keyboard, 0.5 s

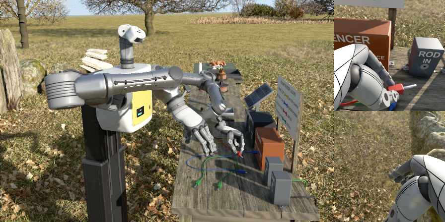R 105 437 1021, 20 97 14, 59 0 -81, 104, tips 9 -10 133, 25 112 135, 7 113 135, -11 113 131. L 354 695 1527, 12 82 -56, -97 -4 -25, 3, tips 16 -36 134, 17 -61 135, 7 -49 67, -11 -47 60. Base. Camera 812, -1 29 96, 100 2 0

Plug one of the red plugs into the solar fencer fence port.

L> d4 f1 w17 k2 q20 j3 x3
